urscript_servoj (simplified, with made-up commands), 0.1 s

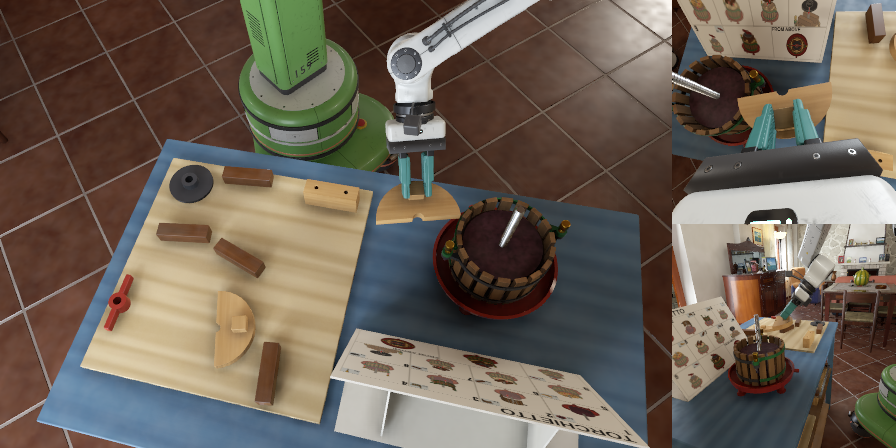R joints -14 103 119 131 -34 -61 76, 688 -260 212, 52 -39 -76, -60 -80 0, 27. Torso joints 486. Base. Camera 999 -658 1014, -39 27 -88, 65 76 -5
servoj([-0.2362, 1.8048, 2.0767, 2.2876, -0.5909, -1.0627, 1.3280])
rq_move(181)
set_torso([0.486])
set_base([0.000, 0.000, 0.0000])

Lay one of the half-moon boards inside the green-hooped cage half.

servoj([-0.3632, 1.8579, 2.0890, 2.2863, -0.5432, -0.9772, 1.3380])
rq_move(255)
set_base([0.000, 0.000, -0.0002])
